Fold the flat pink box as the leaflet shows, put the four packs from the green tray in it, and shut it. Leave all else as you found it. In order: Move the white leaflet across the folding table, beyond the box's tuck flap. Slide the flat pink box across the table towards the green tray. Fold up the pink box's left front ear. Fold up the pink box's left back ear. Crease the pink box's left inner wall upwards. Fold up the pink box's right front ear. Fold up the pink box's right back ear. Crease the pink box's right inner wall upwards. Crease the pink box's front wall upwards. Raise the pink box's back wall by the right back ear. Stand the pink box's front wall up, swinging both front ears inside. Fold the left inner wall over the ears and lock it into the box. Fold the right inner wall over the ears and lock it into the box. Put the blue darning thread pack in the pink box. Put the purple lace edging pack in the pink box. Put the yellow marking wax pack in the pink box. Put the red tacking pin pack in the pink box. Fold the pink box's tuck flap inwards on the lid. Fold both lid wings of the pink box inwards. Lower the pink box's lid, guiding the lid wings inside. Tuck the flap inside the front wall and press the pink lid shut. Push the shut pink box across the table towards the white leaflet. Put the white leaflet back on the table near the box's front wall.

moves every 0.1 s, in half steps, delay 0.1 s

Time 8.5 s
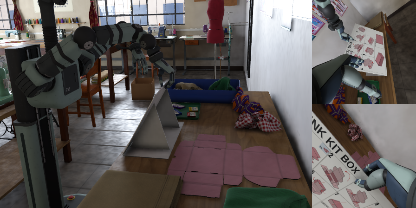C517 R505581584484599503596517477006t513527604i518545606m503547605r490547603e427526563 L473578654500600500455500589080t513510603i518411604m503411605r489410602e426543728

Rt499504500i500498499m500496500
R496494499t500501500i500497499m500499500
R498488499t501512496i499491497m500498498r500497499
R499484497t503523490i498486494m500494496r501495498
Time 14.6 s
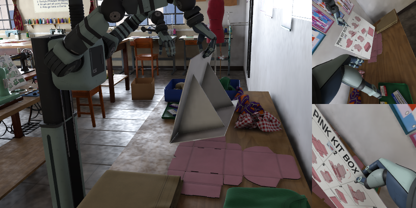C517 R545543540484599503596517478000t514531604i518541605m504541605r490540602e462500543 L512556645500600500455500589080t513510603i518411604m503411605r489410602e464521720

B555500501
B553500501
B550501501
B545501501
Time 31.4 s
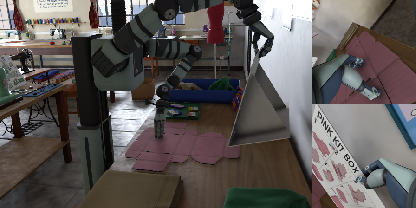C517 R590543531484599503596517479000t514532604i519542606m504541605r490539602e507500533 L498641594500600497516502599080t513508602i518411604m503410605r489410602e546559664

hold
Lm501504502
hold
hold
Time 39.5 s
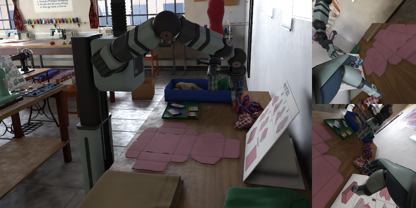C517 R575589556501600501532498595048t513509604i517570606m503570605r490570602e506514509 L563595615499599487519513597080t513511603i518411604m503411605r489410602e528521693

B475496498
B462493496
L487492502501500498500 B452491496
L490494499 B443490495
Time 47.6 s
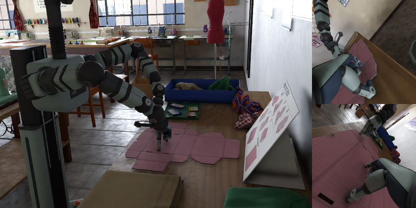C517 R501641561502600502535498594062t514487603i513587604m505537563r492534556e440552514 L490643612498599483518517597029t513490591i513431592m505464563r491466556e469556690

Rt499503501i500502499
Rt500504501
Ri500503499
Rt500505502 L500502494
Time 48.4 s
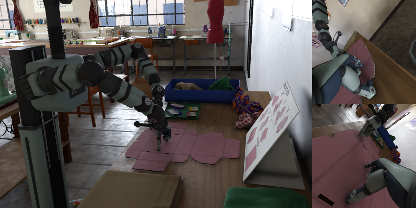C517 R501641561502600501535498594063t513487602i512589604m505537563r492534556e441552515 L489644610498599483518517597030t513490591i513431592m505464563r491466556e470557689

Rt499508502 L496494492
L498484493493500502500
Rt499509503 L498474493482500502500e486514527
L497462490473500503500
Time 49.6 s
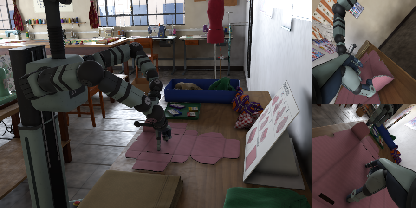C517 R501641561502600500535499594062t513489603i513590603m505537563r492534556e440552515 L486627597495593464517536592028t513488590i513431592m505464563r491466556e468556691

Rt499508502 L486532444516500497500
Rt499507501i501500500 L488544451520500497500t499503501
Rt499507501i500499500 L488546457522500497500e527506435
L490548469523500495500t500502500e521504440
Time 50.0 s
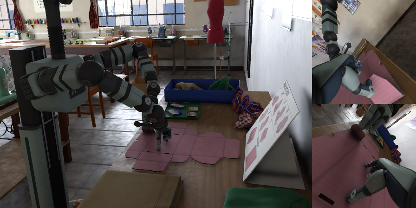C517 R501641561502600500535499594062t513488603i513590603m505537563r492534556e441552515 L483632586496596472517528594028t512488590i513431592m505464563r491466556e474555679

Rt498506501 L493544478523500495500
L496530488
Rt498506501 L500502494505500498500
L500458500
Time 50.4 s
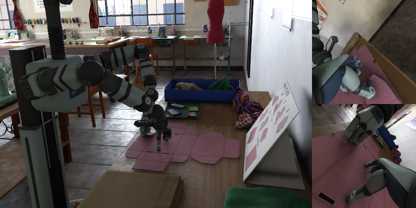C517 R501641561502600500535500594062t513488602i513590603m505537563r492534556e441552515 L481641582498599486518514597030t512490591i513431592m505464563r491466556e477556668

Ri500498501 L506418502500500500500
L526414509499498502500
Rt498506501 L551436518499494502500
L576472525500490500500
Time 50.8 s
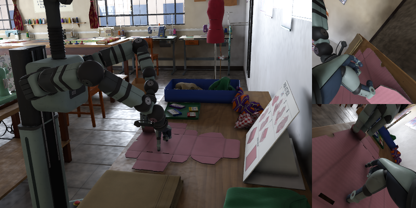C517 R501641561502600500535499594062t513488602i513590603m505537563r492534556e441552515 L483628583499599486518514598030t512490591i513431592m505464563r491466556e475548671

Ri500497501 L594502529498490499500
Ri500497500 L601520532498488499500e510534501
L603522532498488499500
Ri500496501 L603522532498488499500
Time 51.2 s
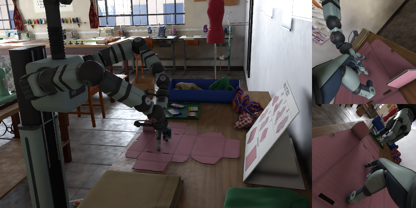C517 R501641561502600500535499594063t513488602i513590603m505537563r492534556e441552515 L501626588500599485510515598030t512490591i513431592m505464563r491466556e475549673

Ri500494502 L601520532498488499500
Ri500492503 L600520529498488499500
Ri500490503 L598524528500488500500
Ri500489503 L585536524500490500500
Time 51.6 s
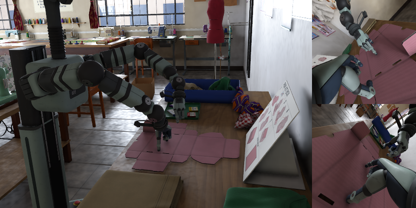C517 R501641561502600500535499594063t513487602i513589603m505537563r492534556e440552515 L523630595501599484502516599030t512490591i513431592m505464563r491466556e477556669

Ri500488503 L568550518498492499500
Ri501487503 L538558507498494499500
Ri501486503 L513556498
L501534496
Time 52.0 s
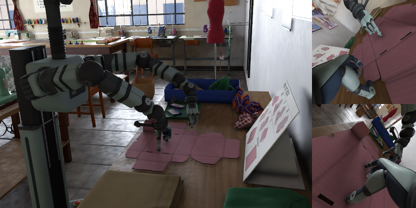C517 R501641561502600501535498594063t513487602i513588604m505537563r492534556e440552515 L537639599501599483496517598030t512490591i513431592m505464563r491466556e480567662

hold
L498504499
Rt498508501 Lt501500500
hold
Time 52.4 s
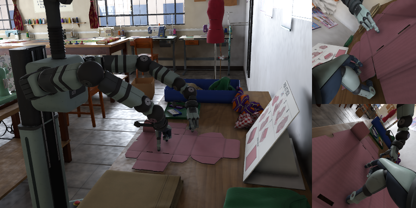C517 R501641561502600501535498594062t513487602i513587604m505537563r492534556e440552515 L537643599502599483496517598030t512490591i513431592m505464563r491466556e480570660

hold
hold
R495522496
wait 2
Rt497508502 L496504492508500501500
L495506485515498501500
L494504481513498500500
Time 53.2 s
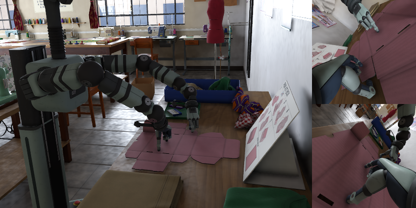C517 R501641561502600501535498594062t513487602i513586604m505537563r492534556e440552515 L537643598502599487496513599029t513489591i513431592m505464563r491466556e480569660

L495500485502500501500
Rt497509502 L494490492485502499500
L496478492471502498500t501500500
L495464490465500498500t502499500
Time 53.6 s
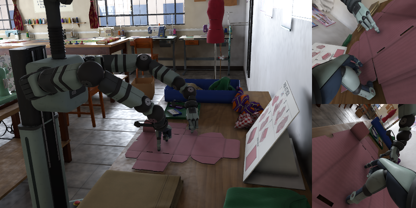C517 R501641562502600502535497594062t513487602i513586604m505537563r492534556e440553514 L536642596503599484495516599031t512491591i513431592m505464563r491466556e480568659

L495454485468500499500
L492450476477500498500t502497499
L487452464485502499500t502496499
L484456450492502499500t502496499
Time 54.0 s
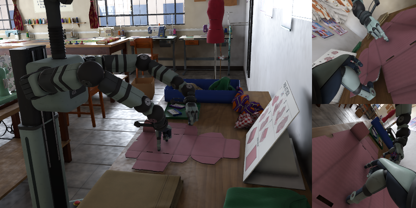C517 R501641562503600502535497594062t512487602i513585605m505537563r492534556e440553514 L536633594504594466495534594032t512492591i513431592m505464563r491466556e479570666

Rt497508501 L483468441496500501500t502496499
L481486434t502497499
L480502436499500502500
Rt498507501 L482522438508500503500e506510460
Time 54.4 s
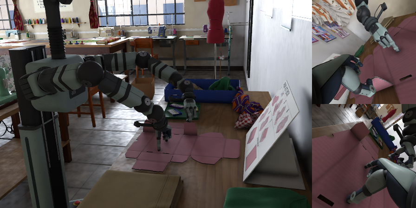C517 R501640561502600501535498594061t512488602i512586604m505537563r492534556e440553514 L532627583504593464496537593027t514487590i513431592m505464563r491466556e479566664

L484536443515500501500t500502500
Ri501489502 L488542449519500500500t500502500
L489544458523500500500
L492548469525500500500t499502500
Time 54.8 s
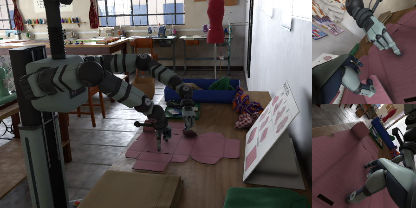C517 R501640561502600502535498594061t513488602i513586605m505537563r492534556e440552514 L529634572503596474496526596028t514488590i513431592m505464563r491466556e480567654

L493544478523500502500
L496530488515498501500t499502500
L499506496
L500462500
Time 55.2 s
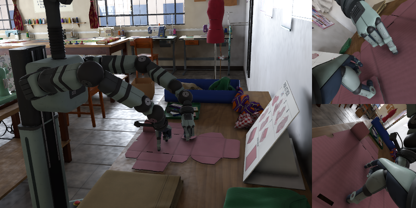C517 R501640561502600501535498594061t513488602i513586604m505537563r492534556e440552515 L528641569503599487495513599030t513490591i513431592m505464563r491466556e480568643

L500422506
L497412527498502499500
L492434552500506500500t500499500
L489470579499508502500
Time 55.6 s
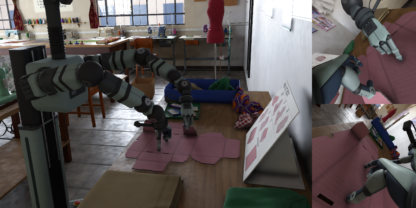C517 R501640561502600502535498594060t513488602i513585605m505537563r492534556e440552515 L528627572503599487496513599030t513490591i513431592m505464563r491466556e480559647

L485500595497510501500e495494581
L485518603497510501500
L485518603497508501500
L482518604497508501500
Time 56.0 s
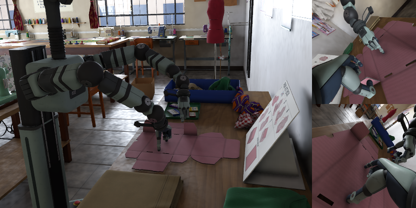C517 R501640561502600502535498594060t513488602i513585605m505537563r492534556e440552514 L525627592501599485502515599029t513489591i513431592m505464563r491466556e478555664

L482520604498510499500
L483520602500510500500
L484520598500510500500
L485534584499508502500
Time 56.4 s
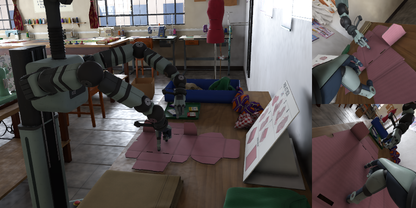C517 R501640561502600502535498594060t513488602i513585605m505537563r492534556e440553514 L521631613501599484509516598029t513489591i513431592m505464563r491466556e474555679

L487550566499506502500
L492560535
L497554509500502500500
L499536496
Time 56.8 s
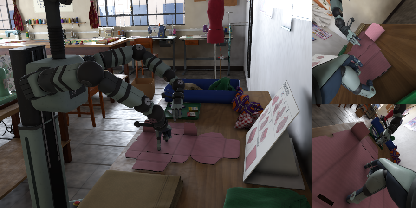C517 R501640561502600502535498594060t513488602i513585605m505537563r492534556e440553514 L519641625499599483512517598029t513489591i513431592m505464563r491466556e472558685

hold
L499504497
Lt500501500
Lt500501500
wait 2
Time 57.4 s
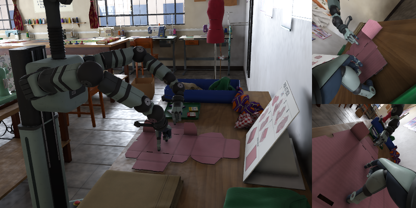C517 R501640561502600502535498594060t512488602i513585605m505537563r492534556e440553514 L519643625500599483513516598030t513490591i513431592m505464563r491466556e473561684

hold
Lt500501500
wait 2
L498504493506500500500
L498506487513500498500
L498504482511500498500
L497502484
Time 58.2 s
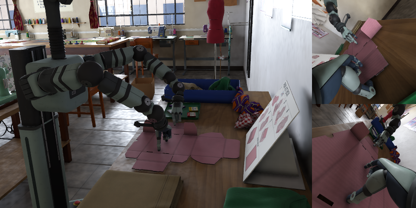C517 R501640561503600502535498594060t512488602i513585605m505537563r492534556e440553514 L519644623501599489513511599030t513490591i513431592m505464563r491466556e473559682

Ri500490502 L497498490489500502500
L499492496473500505500
L500490500462500506500
L500488500460500505500
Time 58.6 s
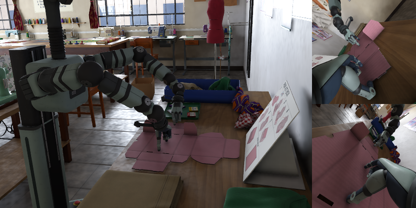C517 R501640561502600502535498594060t512488602i513585605m505537563r492534556e440553514 L519643622499598478513522597031t513491591i513431592m505464563r491466556e473561683

L498482499464502504500t500498500
L499478497469502504500
L499474491478500503500
Ri501490502 L497470484487500502500t501497499
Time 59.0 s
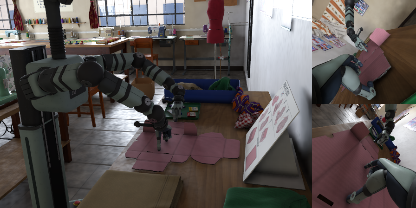C517 R501640561502600502535498594060t512488602i513585605m505537563r492534556e440553514 L518639622496590456512544589032t513492591i513431592m505464563r491466556e470570689

L493462472500500500500t500496499
L491458461513500498500e504458495
L486462448525502496500t500495499e505444485
L485470442531502496500
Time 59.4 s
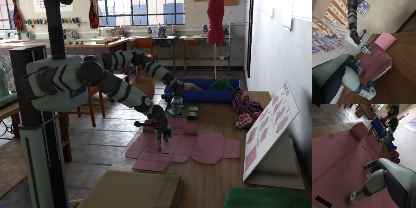C517 R501640562503600502535497594058t511489602i513582605m505537563r492534556e440553514 L518631619497591459512541590031t513491591i513431592m505464563r491466556e470566691

Rt499505501 L492488474527500497500t501496499
Rt500505501 L505510521517500500500
L514536552508500501500
L515554554t500501500
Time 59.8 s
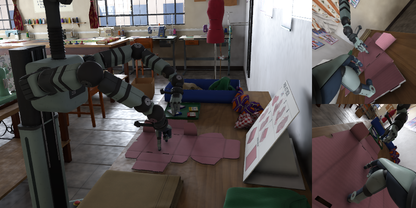C517 R501640561503600502535497594057t512490602i513582605m505537563r492534556e440553514 L518630618499597474513526596027t513487590i513431592m505464563r491466556e471557687

Rt500504501 L506562530502500501500t499502501
L500554500504500499500
L494532476t500502500
Rt501505501 L491510465
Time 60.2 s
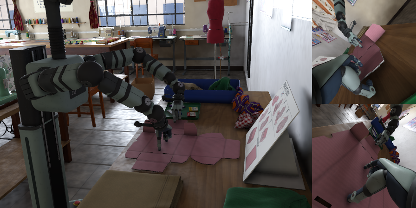C517 R501640561503600502535497594057t512489602i513582605m505537563r492534556e440553514 L519642623499597476513524596029t512489591i513431592m505464563r491466556e472563686

L491468461498500499500
L491428461494500500500
L488406455
L484406443497500501500
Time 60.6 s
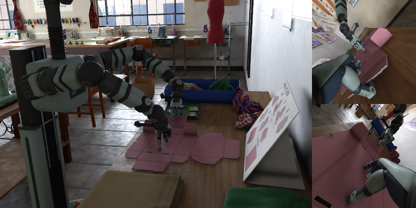C517 R501640561503600502535497594057t512490603i513582605m505537563r492534556e440553514 L517633615499597474513526596030t513490591i513431592m505464563r491466556e472560685

L481416429e498464489
L479430421
Rt502505501 L476448411
L475462408
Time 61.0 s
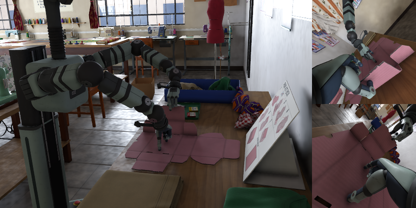C517 R501640561503600502535497594057t512490603i513582605m505537563r492534556e440553514 L513617601499596473513527596030t513490591i513431592m505464563r491466556e471552683

L485466446502500501500t499499500
Rt502504501 L498460493504500499500
L508454526507500498500
L511454536507500498500
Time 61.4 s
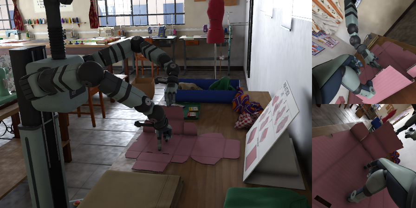C517 R501640561503600502535497594057t512490603i513582605m505537563r492534556e440552515 L510609593499597476513524596029t512489591i513431592m505464563r491466556e472547678

L508468526
L503486510502500501500t501501500
hold
hold
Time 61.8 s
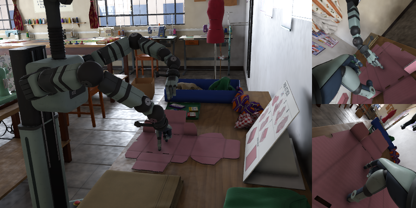C517 R501640561503600502535497594057t512490603i513582605m505537563r492534556e440553514 L511603597499598478513522597030t513490591i513431592m505464563r491466556e470542680

Rt502504500
hold
L501502498
Rt504505501 L501504498
hold
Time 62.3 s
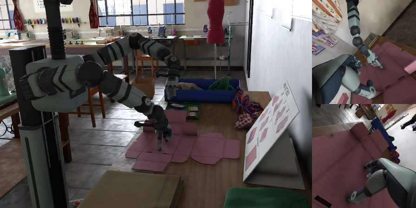C517 R501640561503600502535497594057t512490602i513582605m505537563r492534556e440553514 L512603597499598478513522597030t513490591i513431592m505464563r491466556e470542680

hold
hold
Rt503505501
hold
Ri500492501
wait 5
Li500500501
Lt500502506i499496507
Lt502509511i499488512
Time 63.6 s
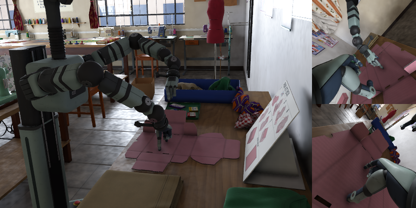C517 R501640561503600502534497594057t513490602i513582605m505537563r492534556e440553514 L512603597499598478513522597030t513490591i513431593m505464563r491466556e470542680

Lt499515512i500486511
Lt498516506i501486504
Rt504505501 Lt499511501
Ri500492502
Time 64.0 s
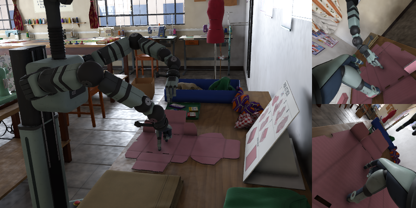C517 R501640561503600502534497594057t513490602i513582605m505537563r492534556e440553514 L512603597499598478513522597056t512507604i512412604m505464563r491466556e470542680

hold
Lt500501500
R491522497t502505502i499492502 L499502497
R486490493t501510500i499494497 L494518475506502500500
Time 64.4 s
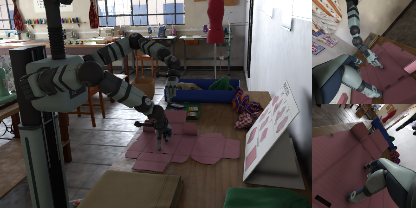C517 R501640561503600502534497594057t513490603i513582606m505537563r492534556e440553514 L512603597499598478513522597060t513510603i513411604m505464563r491466556e470542680

R478448484502502501500t501514495i500493492e474466472 L487538447515504499500
R455438465507502498500t500515488i501492487 L479550427520504497500
R421460442510500495500t499511488i500494488 L474550423519504494500
R399490432512500496500t499507499i500495500m500500499r500500499 L475558432518504496500e524522420
